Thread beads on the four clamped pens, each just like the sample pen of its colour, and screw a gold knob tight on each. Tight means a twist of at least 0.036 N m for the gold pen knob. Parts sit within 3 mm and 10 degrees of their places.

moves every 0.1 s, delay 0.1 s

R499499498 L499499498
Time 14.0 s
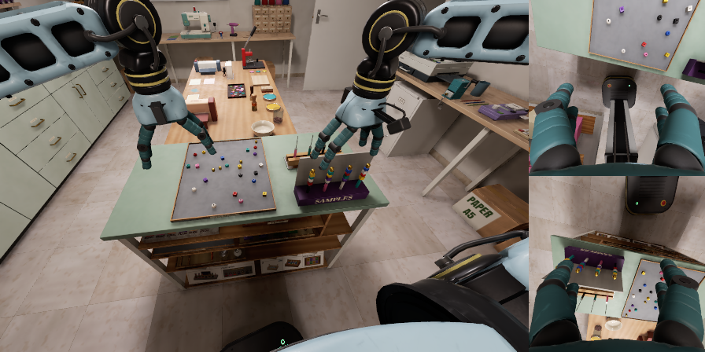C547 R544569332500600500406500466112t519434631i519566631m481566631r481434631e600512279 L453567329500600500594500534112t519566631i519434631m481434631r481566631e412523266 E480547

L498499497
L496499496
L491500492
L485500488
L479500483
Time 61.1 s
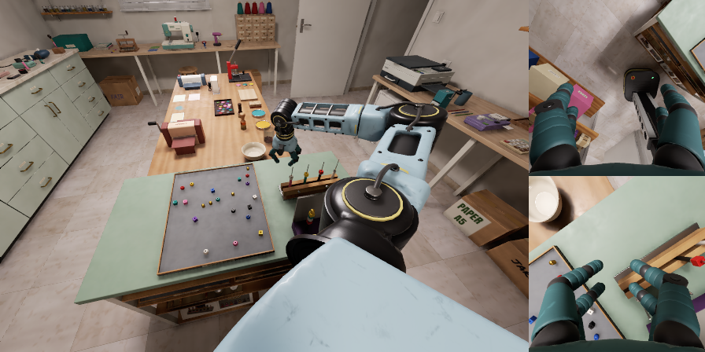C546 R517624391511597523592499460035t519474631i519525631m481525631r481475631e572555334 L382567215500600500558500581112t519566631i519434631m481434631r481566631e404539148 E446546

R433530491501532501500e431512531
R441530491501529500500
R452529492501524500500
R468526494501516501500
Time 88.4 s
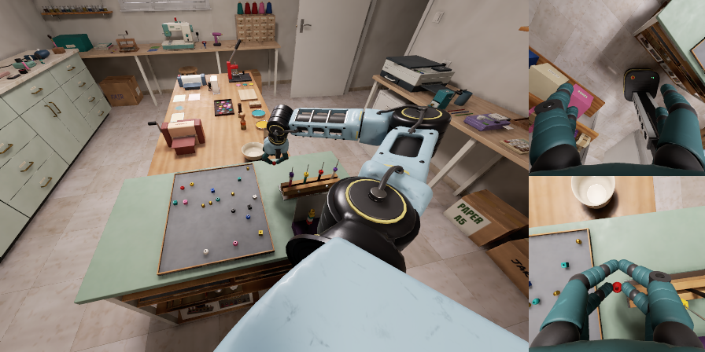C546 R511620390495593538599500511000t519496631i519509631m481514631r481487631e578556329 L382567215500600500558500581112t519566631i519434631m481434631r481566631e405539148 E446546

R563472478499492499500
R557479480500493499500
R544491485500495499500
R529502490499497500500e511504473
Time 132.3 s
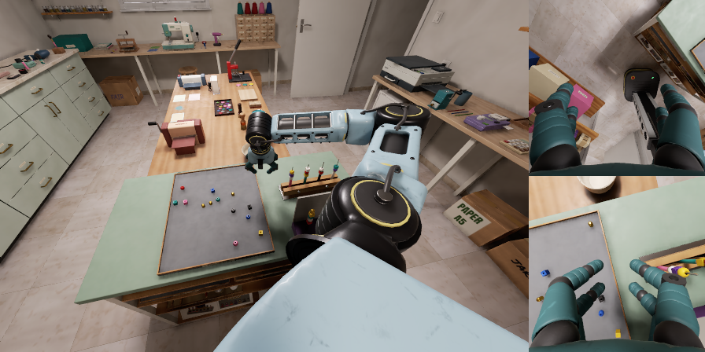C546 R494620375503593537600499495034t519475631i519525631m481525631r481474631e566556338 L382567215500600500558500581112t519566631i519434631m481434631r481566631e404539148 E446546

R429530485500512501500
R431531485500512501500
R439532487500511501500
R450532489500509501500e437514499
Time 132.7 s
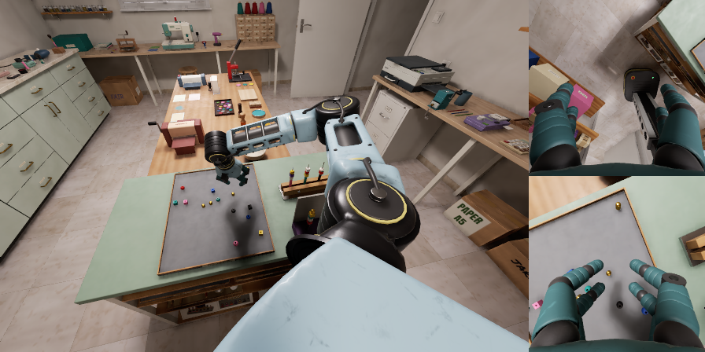C546 R470631370509593536598499480034t519475631i519525631m481525631r481474631e538558348 L382567215500600500558500581112t519566631i519434631m481434631r481566631e405539148 E446546

R467529492501506502500e456512496
R482523496e474510496
R493515498e488506498
R499507500500500501500
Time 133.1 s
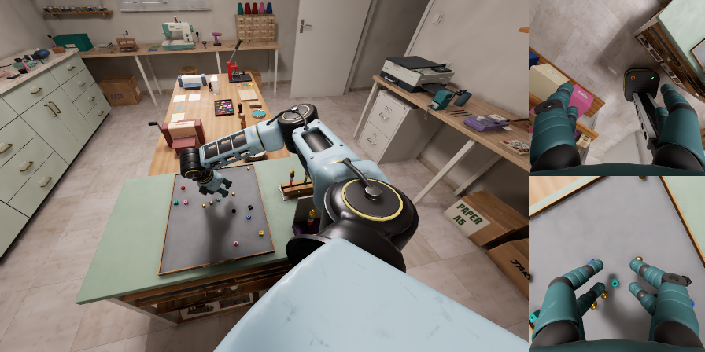C546 R456643367512593536596499471034t519475631i519525631m481525631r481474631e521563347 L382568215500600500558500581112t519566631i519434631m481434631r481566631e405540147 E446546

hold
hold
hold
hold
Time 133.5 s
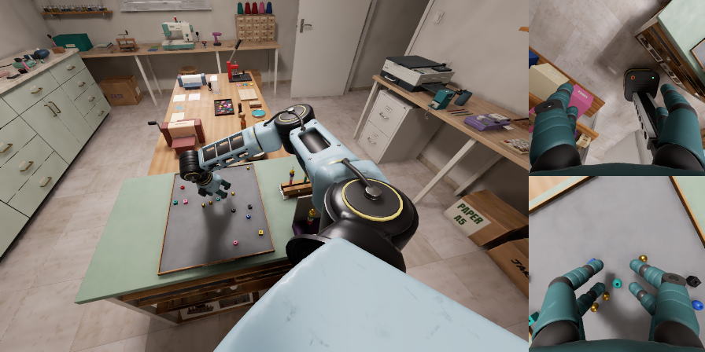C546 R455643367511593536596500471034t519475631i519525631m481525631r481474631e520563347 L382567215500600500558500581112t519566631i519434631m481434631r481566631e405539148 E446546

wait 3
R501499500
hold
hold
R502506500t500505500i500494500m500495500r500505500
R502513500
R502515499t500505500i500494500m500495500r500505500
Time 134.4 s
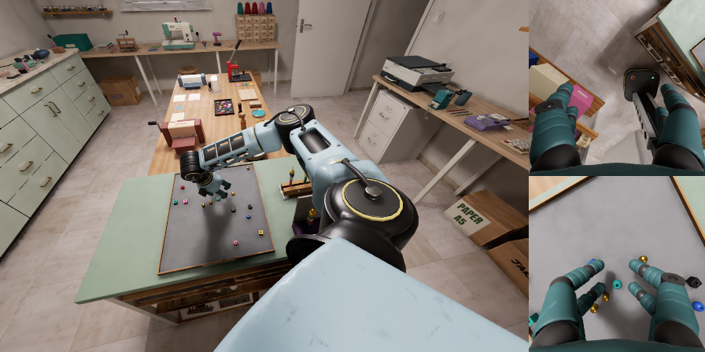C546 R455645367511593536596500471029t519477631i519523631m481523631r481476631e520563347 L382567215500600500558500581112t519566631i519434631m481434631r481566631e405539148 E446546

R501511499t500505500i500494500m500495500r500505500
Rt500505500i500494500m500495500r500505500
Rt500505500i500494500m500495500r500505500
Rt500505500i500494500m500495500r500505500
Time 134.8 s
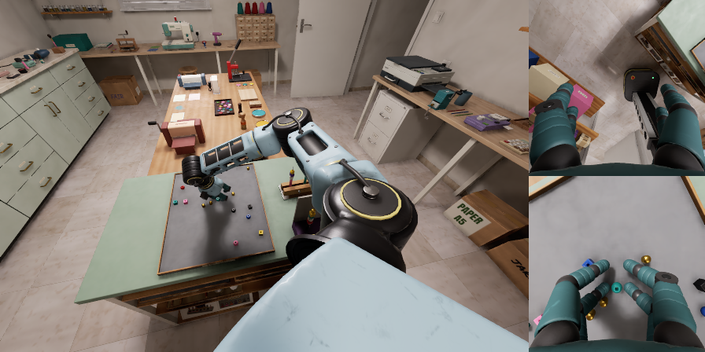C546 R455648367511593536596500471016t519484631i519515631m481517631r481482631e519565346 L382567215500600500558500581112t519566631i519434631m481434631r481566631e405539148 E446546

Rt500505500i500494500m500495500r500505500
Rt500505500i500494500m500495500r500505500
Rt500505500i500494500m500500499r500501500
Rt500505500i500495500m500501500
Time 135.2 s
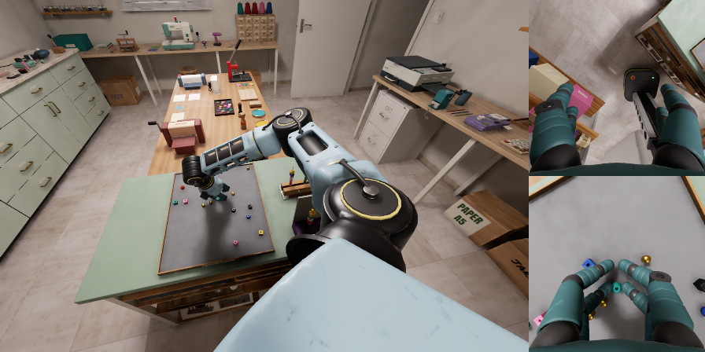C546 R455648367511593536596500471003t519490631i519509632m481514632r481486632e519565347 L382567215500600500558500581112t519566631i519434631m481434631r481566631e405539148 E446546

Rt500505500
Rt500502498i500495497m500493498r500507497
Rt500502498
hold
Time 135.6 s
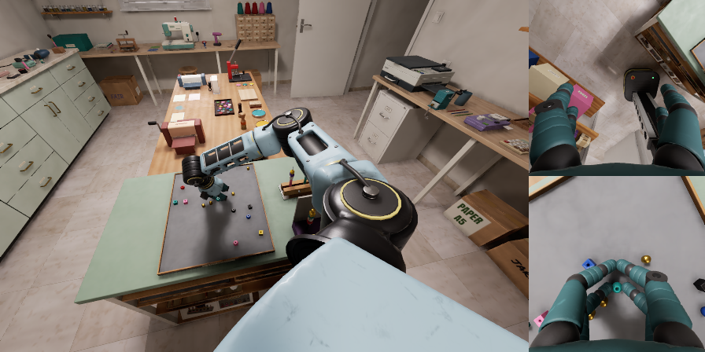C546 R455648367511593536596500471000t519493631i519506631m481514631r481487631e519565347 L382567215500600500558500581112t519566631i519434631m481434631r481566631e405539148 E446546

Rr500506498
R501498499
R501490499
R503481499
R515469500500498500500
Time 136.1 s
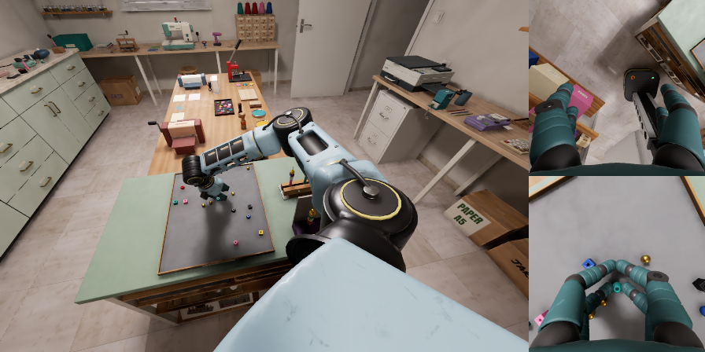C546 R455647367511593536596500471000t519493631i519506631m481514631r481487631e519565347 L382567215500600500558500581112t519566631i519434631m481434631r481566631e405539148 E446546

R530462500500496500500
R549459502500493500500
R564461503500491500500
R573464504499490500500
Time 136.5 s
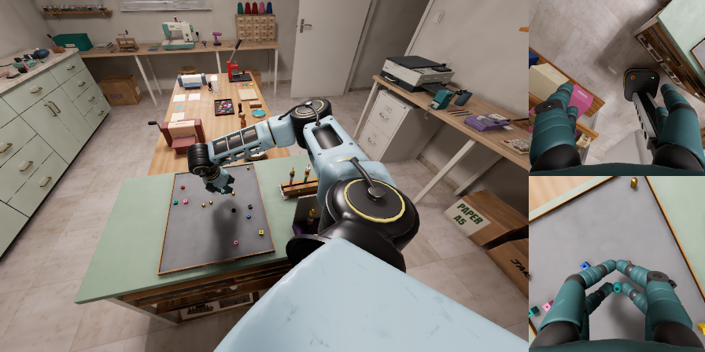C546 R464635367509593537597501475000t519493631i519506631m481514631r481487631e532559348 L382567215500600500558500581112t519566631i519434631m481434631r481566631e405539148 E446546

R576466505499489499500
R577468506499489499500
R578469507500489499500
R579472509500489499500t500501499
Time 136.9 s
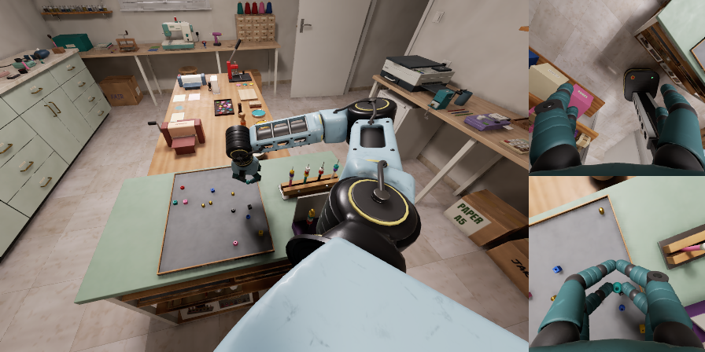C546 R489623369503593537599501488000t519493631i519506631m481514631r481487631e561556341 L382566215500600500558500581112t519566631i519434631m481434631r481566631e405539148 E446546

R580474511500489499500e564505438
R580477513500489499500e555507434
R580480515500488499500e543508435
R580483517500488499500
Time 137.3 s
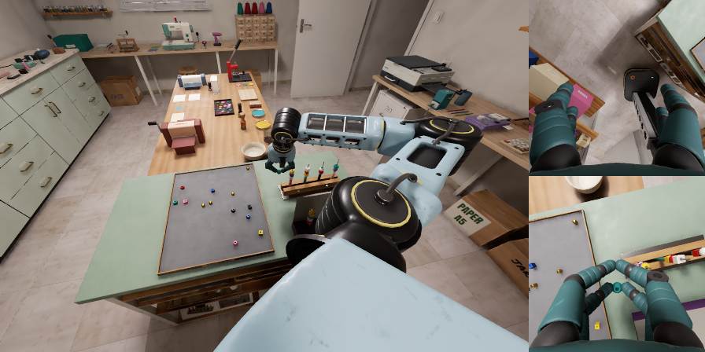C546 R516614373498593537600501502000t519492630i519505630m481514631r481487631e586558320 L382567215500600500558500581112t519566631i519434631m481434631r481566631e404539148 E446546

R579486518500489499500
R573491519501490499500e515502459
R564496518501491499500t500503500e509505471
R546503513501493499500e505504482
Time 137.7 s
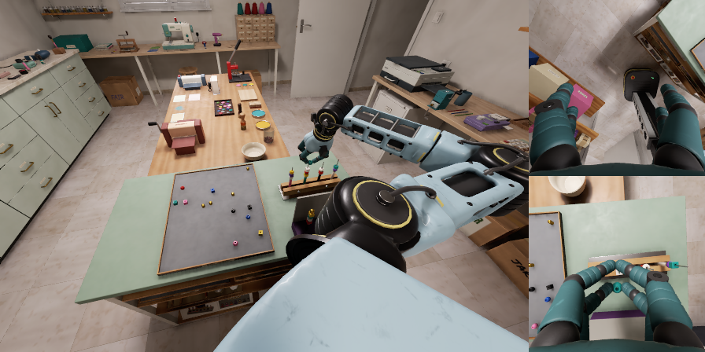C546 R543609379493593536599501516000t519492630i519505630m481514631r481487631e595559301 L381567215500600500558500581112t519566631i519434631m481434631r481566631e404540148 E446546

R530508508
R515507504500498499500t500502499
hold
Rt500501499
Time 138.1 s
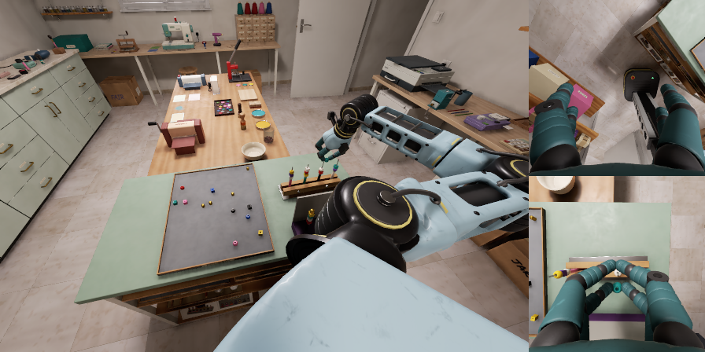C546 R555611383491593536597500522000t519493631i519505630m481514631r481487631e596560296 L381567215500600500558500581112t519566631i519434631m481434631r481566631e404539148 E446546

hold
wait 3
R500500498
R499500498t500502499
hold
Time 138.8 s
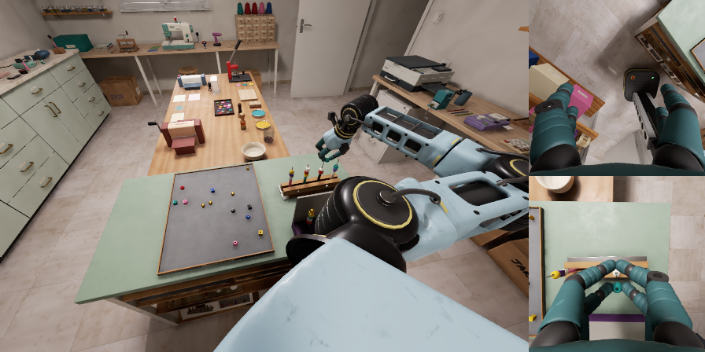C546 R556611383492593536597500523000t519492631i519505630m481514631r481487631e596560296 L381567215500600500558500581112t519566631i519434631m481434631r481566631e404539148 E446546

R500499499
hold
hold
R500500500
R499501506
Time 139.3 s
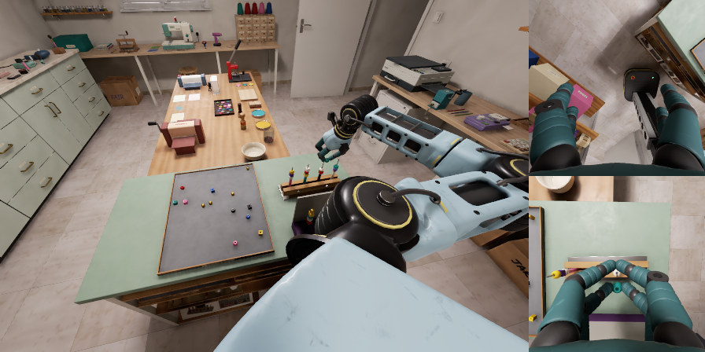C546 R555611383492593536597500523000t519492630i519505630m481514631r481487631e596560296 L381567215500600500558500581112t519566631i519434631m481434631r481566631e404539148 E446546

R498502511
R498503510
R499503506
R500504501
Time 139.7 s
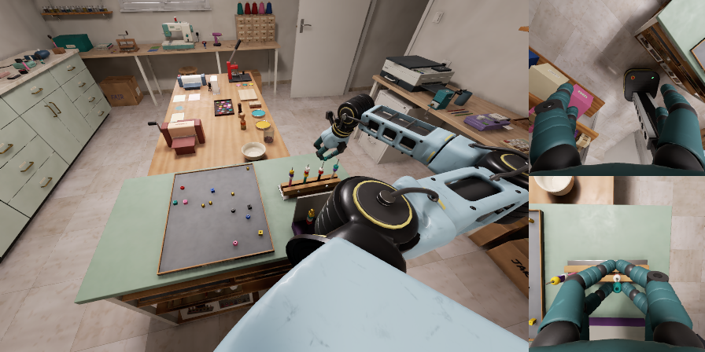C546 R555612386492593536597500523000t519492630i519505630m481514631r481487631e596560299 L381567215500600500558500581112t519566631i519434631m481434631r481566631e404539148 E446546

R501504499
R501506498
R501508499
R501511499
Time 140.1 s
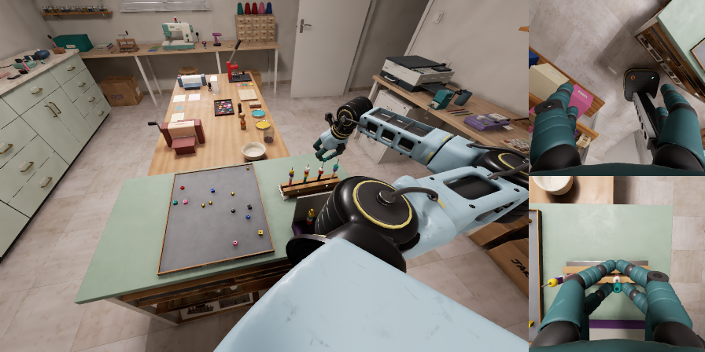C546 R555614387492593536597500523000t519492630i519505630m481514631r481487631e595560299 L381567215500600500558500581112t519566631i519434631m481434631r481566631e404539148 E446546

R500514499e500506499
R500515499e500506499
R500515499
R501512499
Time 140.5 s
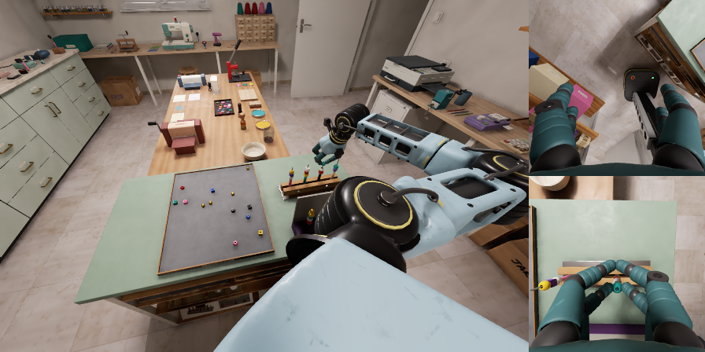C546 R555619387492593536597500523000t519492630i519505630m481514631r481487631e595561299 L381567215500600500558500581112t519566631i519434631m481434631r481566631e404539148 E446546

R501509499
hold
R500502499
hold
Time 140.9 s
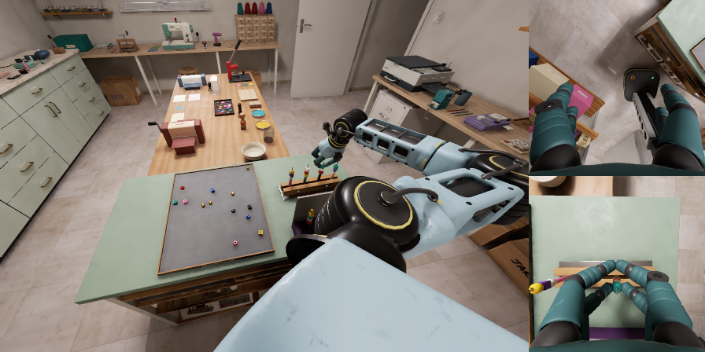C546 R555622387492593536597500523000t519492630i519505630m481514631r481487631e595561300 L381567215500600500558500581112t519566631i519434631m481434631r481566631e404539148 E446546

hold
R500499499
R500497499t500497500i500503500m500499499r500501499
R500491499t500488501i500513501m500507500r500493500
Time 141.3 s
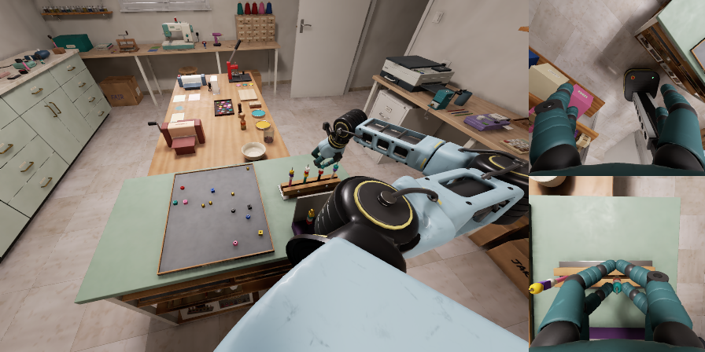C546 R555622387492593536597500523000t519492630i519505630m481514631r481487631e595561300 L381567215500600500558500581112t519566631i519434631m481434631r481566631e404539148 E446546

R500482499t500484501i500519501m500511500r500488500
R499469499t500487500m500511500r500489500
R495461499t500493500i500510500m500507500e500498501
R475470498501498501500m500503500r500497500
